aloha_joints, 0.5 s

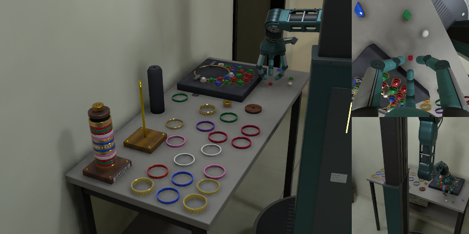R joints -75 -8 91 -39 -71 -103, 215 245 45, 0 0 -100, -99 -12 0, 31, tips 0 -23 153, 21 12 153, -21 12 153. Torso joints 830. Base. Camera -1338 158 739, 83 25 -49, 26 -96 -5
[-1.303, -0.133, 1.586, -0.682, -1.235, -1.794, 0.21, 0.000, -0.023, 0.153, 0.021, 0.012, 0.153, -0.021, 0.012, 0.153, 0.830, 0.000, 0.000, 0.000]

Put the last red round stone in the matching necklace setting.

[-1.303, -0.103, 1.436, -0.713, -1.143, -1.711, 0.00, 0.000, -0.013, 0.153, 0.011, 0.006, 0.153, -0.011, 0.006, 0.153, 0.830, 0.000, 0.000, 0.000]
